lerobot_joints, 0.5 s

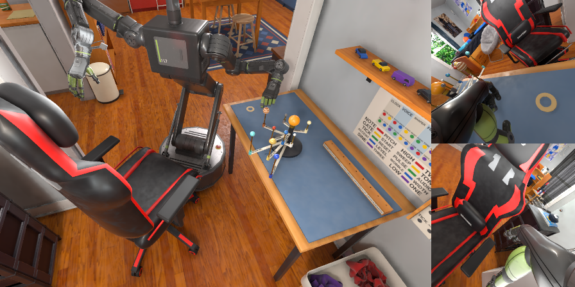R joints -1 120 8 136 83 -50 61, 379 -290 989, 0 0 -100, 100 0 0, 96, tips 15 -12 123, 21 106 124, 4 106 125, -13 107 122, -28 104 102. L joints -46 1 93 113 92 -102 -76, -11 480 772, 9 0 -100, -97 24 -9, 30, tips 16 -16 107, 16 -78 107, 6 -43 74, -10 -40 66, -22 -39 60. Torso joints 339. Base. Camera 1065 530 1604, -64 -21 -74, -30 95 -1
{"right_j1.pos": -1.0, "right_j2.pos": 120.4, "right_j3.pos": 8.4, "right_j4.pos": 136.1, "right_j5.pos": 83.1, "right_j6.pos": -50.1, "right_j7.pos": 61.3, "right_grip.pos": 100, "right_thumb_x.pos": 14.9, "right_thumb_y.pos": -12.1, "right_thumb_z.pos": 123.1, "right_index_x.pos": 21.1, "right_index_y.pos": 105.7, "right_index_z.pos": 124.2, "right_middle_x.pos": 3.9, "right_middle_y.pos": 106.3, "right_middle_z.pos": 125.3, "right_ring_x.pos": -12.5, "right_ring_y.pos": 106.7, "right_ring_z.pos": 121.6, "right_little_x.pos": -28.1, "right_little_y.pos": 104.4, "right_little_z.pos": 102.2, "left_j1.pos": -45.6, "left_j2.pos": 1.3, "left_j3.pos": 92.8, "left_j4.pos": 113.0, "left_j5.pos": 91.8, "left_j6.pos": -101.7, "left_j7.pos": -76.5, "left_grip.pos": 31, "left_thumb_x.pos": 16.4, "left_thumb_y.pos": -16.0, "left_thumb_z.pos": 106.8, "left_index_x.pos": 16.3, "left_index_y.pos": -78.0, "left_index_z.pos": 107.4, "left_middle_x.pos": 6.0, "left_middle_y.pos": -43.2, "left_middle_z.pos": 74.4, "left_ring_x.pos": -10.0, "left_ring_y.pos": -40.4, "left_ring_z.pos": 65.7, "left_little_x.pos": -21.6, "left_little_y.pos": -39.3, "left_little_z.pos": 59.6, "t1.pos": 339.4, "forward.pos": 0.0, "left.pos": 0.0, "turn_left.pos": 0.0}

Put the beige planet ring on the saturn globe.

{"right_j1.pos": -1.0, "right_j2.pos": 120.4, "right_j3.pos": 8.4, "right_j4.pos": 136.2, "right_j5.pos": 83.1, "right_j6.pos": -50.1, "right_j7.pos": 61.4, "right_grip.pos": 100, "right_thumb_x.pos": 14.9, "right_thumb_y.pos": -12.0, "right_thumb_z.pos": 123.1, "right_index_x.pos": 21.1, "right_index_y.pos": 105.6, "right_index_z.pos": 124.2, "right_middle_x.pos": 3.9, "right_middle_y.pos": 106.3, "right_middle_z.pos": 125.3, "right_ring_x.pos": -12.6, "right_ring_y.pos": 106.7, "right_ring_z.pos": 121.6, "right_little_x.pos": -28.2, "right_little_y.pos": 104.3, "right_little_z.pos": 102.2, "left_j1.pos": -53.7, "left_j2.pos": -9.6, "left_j3.pos": 83.1, "left_j4.pos": 122.6, "left_j5.pos": 90.4, "left_j6.pos": -100.8, "left_j7.pos": -90.3, "left_grip.pos": 31, "left_thumb_x.pos": 16.0, "left_thumb_y.pos": -15.3, "left_thumb_z.pos": 106.8, "left_index_x.pos": 16.3, "left_index_y.pos": -78.1, "left_index_z.pos": 107.4, "left_middle_x.pos": 6.0, "left_middle_y.pos": -43.1, "left_middle_z.pos": 74.4, "left_ring_x.pos": -10.0, "left_ring_y.pos": -40.4, "left_ring_z.pos": 65.7, "left_little_x.pos": -21.5, "left_little_y.pos": -39.2, "left_little_z.pos": 59.1, "t1.pos": 339.3, "forward.pos": 0.0, "left.pos": 0.0, "turn_left.pos": 0.0}
